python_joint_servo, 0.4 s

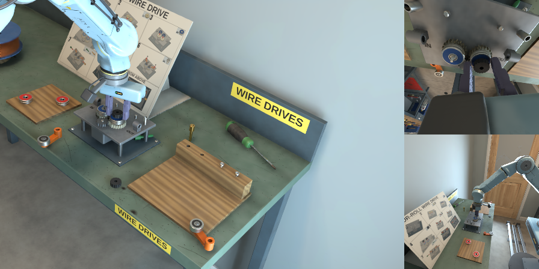R joints -3 45 4 91 -18 54 -31, 620 58 90, -2 1 -100, 42 -91 -2, 32. Torso joints 520. Base. Camera -2 -619 707, 68 44 -59, 62 -77 14
arm.servo_j([-0.050, 0.779, 0.076, 1.585, -0.307, 0.935, -0.536])
arm.gripper.move(0.032)
torso.move(0.520)
base.move(0.000, 0.000, 0.000)

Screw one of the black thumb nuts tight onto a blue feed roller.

arm.servo_j([0.106, 0.775, 0.290, 1.629, -0.513, 0.932, -1.228])
